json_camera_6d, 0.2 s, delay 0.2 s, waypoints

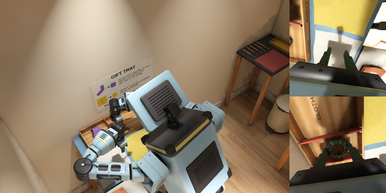R -197 199 1952, 2 68 73, 57 59 -57, 61. L -153 333 1745, 2 68 73, 55 60 -58, 40. Base. Camera 1623, -3 -68 -73
{"right": {"position": [-0.197, 0.199, 1.952], "rotation": [0.821, -0.430, 0.375, 0.570, 0.591, -0.571], "gripper": 0.061}, "left": {"position": [-0.153, 0.333, 1.745], "rotation": [0.834, -0.417, 0.362, 0.551, 0.602, -0.578], "gripper": 0.040}, "base": [0.000, 0.000, 0.000]}

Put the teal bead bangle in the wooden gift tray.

{"right": {"position": [-0.195, 0.227, 1.981], "rotation": [0.817, -0.436, 0.377, 0.576, 0.595, -0.561], "gripper": 0.051}, "left": {"position": [-0.153, 0.332, 1.744], "rotation": [0.834, -0.417, 0.362, 0.551, 0.602, -0.578], "gripper": 0.040}, "base": [0.000, 0.000, 0.000]}
